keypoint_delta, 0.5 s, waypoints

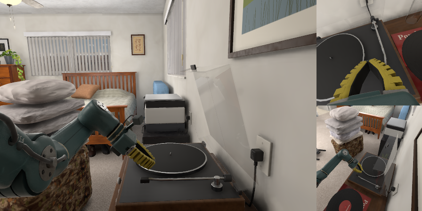R -25 285 579, 71 71 3, 4 0 -100, 0. Camera 415, 0 17 99, 100 2 0

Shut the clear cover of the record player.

R562322518491508504492508495
